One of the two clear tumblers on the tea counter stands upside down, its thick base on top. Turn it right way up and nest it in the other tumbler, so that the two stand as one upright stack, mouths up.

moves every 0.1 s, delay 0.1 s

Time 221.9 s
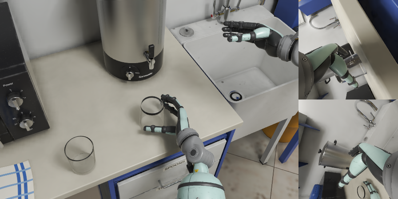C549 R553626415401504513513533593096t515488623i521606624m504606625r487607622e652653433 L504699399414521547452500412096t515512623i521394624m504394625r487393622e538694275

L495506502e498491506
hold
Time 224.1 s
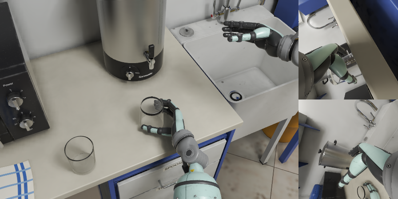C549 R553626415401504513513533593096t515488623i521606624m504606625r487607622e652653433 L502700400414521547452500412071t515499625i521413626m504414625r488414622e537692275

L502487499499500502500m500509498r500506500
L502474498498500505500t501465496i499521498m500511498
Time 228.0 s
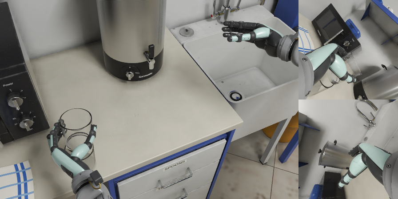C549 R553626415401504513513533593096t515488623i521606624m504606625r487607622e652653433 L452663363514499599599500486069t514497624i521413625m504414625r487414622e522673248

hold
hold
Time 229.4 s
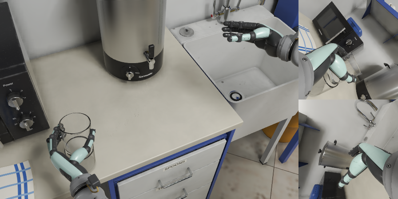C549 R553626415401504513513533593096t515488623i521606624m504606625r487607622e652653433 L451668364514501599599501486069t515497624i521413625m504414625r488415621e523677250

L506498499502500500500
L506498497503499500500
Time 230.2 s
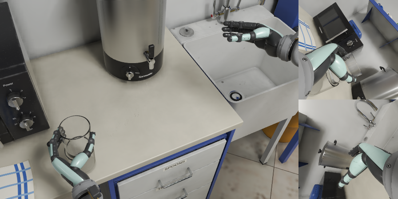C549 R553626415401504513513533593096t515488623i521606624m504606625r487607622e652653433 L450671362514485598599501486069t515497624i521413625m504414625r488415621e530691256

L503500495505500499500
L503501497502500500500
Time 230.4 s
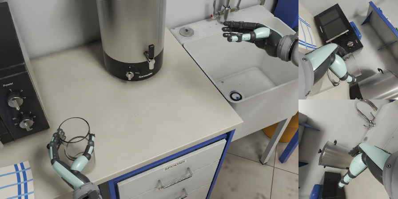C549 R553626415401504513513533593096t515488623i521606624m504606625r487607622e652653433 L450672361514481597599500486069t515497624i521413625m504414625r488415621e532694258

L504500498
L503500497
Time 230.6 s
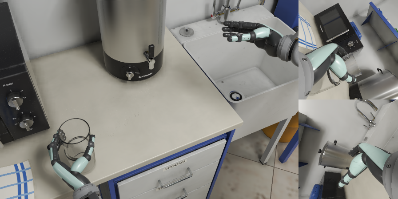C549 R553626415401504513513533593096t515488623i521606624m504606625r487607622e652653433 L450673361514480597599501486069t515497624i521413625m504414625r488415621e533695259

L503499497
hold
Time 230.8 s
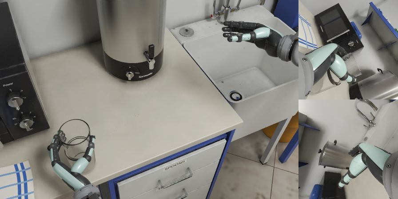C549 R553626415401504513513533593096t515488623i521606624m504606625r487607622e652653433 L450673361514480597599501486069t515497624i521413625m504414625r488415621e533695260

L503499498
L503500498
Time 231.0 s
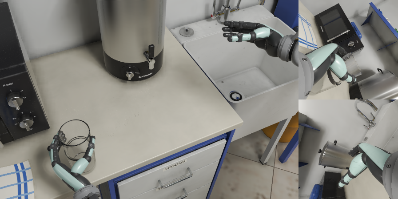C549 R553626415401504513513533593096t515488623i521606624m504606625r487607622e652653433 L450673361514480597599501486069t516497624i521413625m504414625r488415621e533696260

L503500498
L503496498
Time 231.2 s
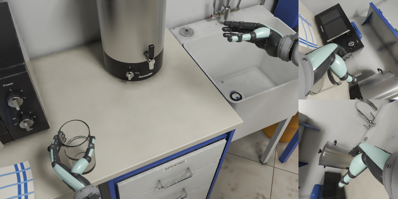C549 R553626415401504513513533593096t515488623i521606624m504606625r487607622e652653433 L450674361514480597599501486069t516497624i521413625m504414625r488415621e533696260

hold
hold
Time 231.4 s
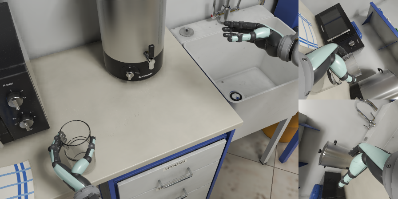C549 R553626415401504513513533593096t515488623i521606624m504606625r487607622e652653433 L450674361514480597599501486069t515497624i521413625m504414625r488415621e533696260

R502499499
hold
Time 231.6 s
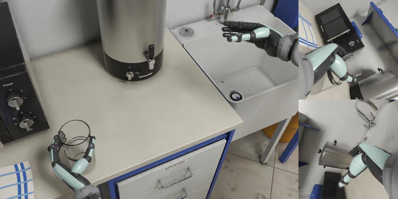C549 R553626415401504513513533593096t515488623i521606624m504606625r487607622e652653433 L450674361514481597599501486069t515497624i521413625m504414625r488415621e533695259

hold
Lt500471498i500516499m500508499r500505500
Lt500489500i500506500m500503500r500502500
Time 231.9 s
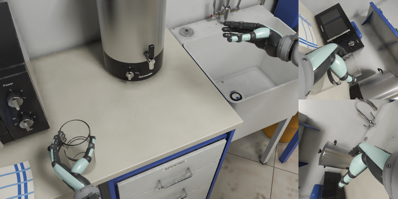C549 R553626415401504513513533593096t515488623i521606624m504606625r487607622e652653433 L450674361514481597599501486069t515497624i521413625m504414625r488415621e533695259

Lt500501500i500499500m500499500r500499500
hold
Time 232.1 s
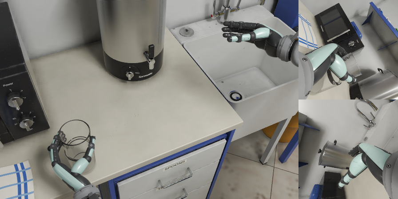C549 R553626415401504513513533593096t515488623i521606624m504606625r487607622e652653433 L450674361514481597599501486071t515499624i521413625m504414625r487414621e533695259

Lt501500500i500499500m500499500r500499500
Li500499500m500499500r500499500
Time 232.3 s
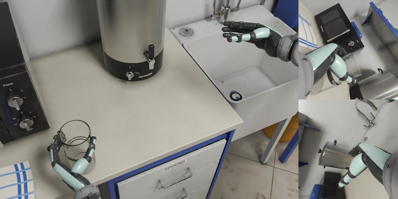C549 R553626415401504513513533593096t515488623i521606624m504606625r487607622e652653433 L450673361514481597599501486074t514500624i521411625m504413625r487414621e533695259

Lt501501500i500498500m500497500r500497500
Lt501505500i500492500m500492500r500492500
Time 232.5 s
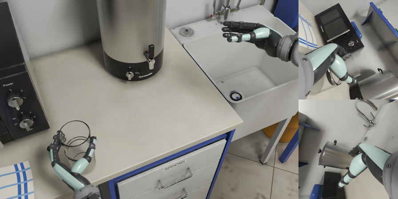C549 R553626415401504513513533593096t515488623i521606624m504606625r487607622e652653433 L450673361514480597599501486074t514500624i521411625m504412625r487413621e533695259

Lt501509500i500489500m500489500r500489500
L503498498t500510499i500489499m500488500r500489500
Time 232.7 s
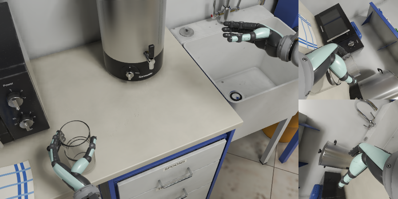C549 R553626415401504513513533593096t515488623i521606624m504606625r487607622e652653433 L450673361514480597599501486082t515503624i521406626m504407625r487408622e533695259

Lt500507499m500489500r500490500
Li500495499r500493500
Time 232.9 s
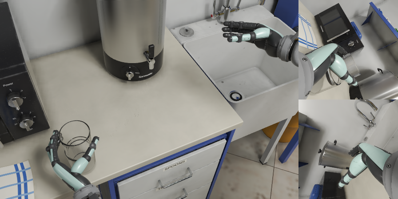C549 R553626415401504513513533593096t515488623i521606624m504606625r487607622e652653433 L450673361514480597599501486096t515510624i521399625m504399625r487401622e533695260

Lm500496500r500494500
hold
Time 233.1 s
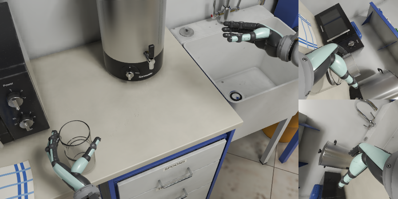C549 R553626415401504513513533593096t515488623i521606624m504606625r487607622e652653433 L450673361514480597599501486096t515512623i521395624m504395625r487396622e533695260

L503497496
L502497488
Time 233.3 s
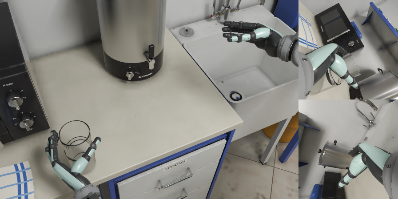C549 R553626415401504513513533593096t515488623i521606624m504606625r487607622e652653433 L450673361514480597599501486096t515512623i521394624m504394626r487393622e533695259

L500496477
L498494464
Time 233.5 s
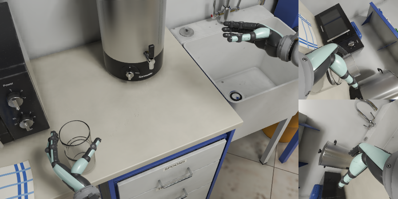C549 R553627415401504513513533593096t515488623i521606624m504606625r487607622e652653433 L450673358514480597599501486096t515512623i521395624m504394626r487393622e532696255

L497490456498500500500
L497484456493500501500
